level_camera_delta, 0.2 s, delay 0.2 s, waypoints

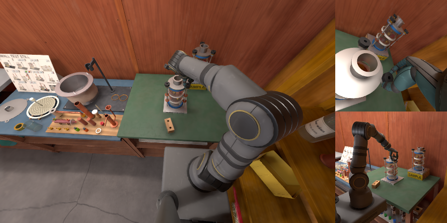R 111 437 459, 0 100 0, 74 0 67, 13, tips 13 22 104, 13 59 105, 5 36 54. Base. Camera 666, 0 84 54, 100 0 0

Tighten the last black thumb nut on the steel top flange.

R500500500500525500487t502512497i501488497m500500499 B500500500
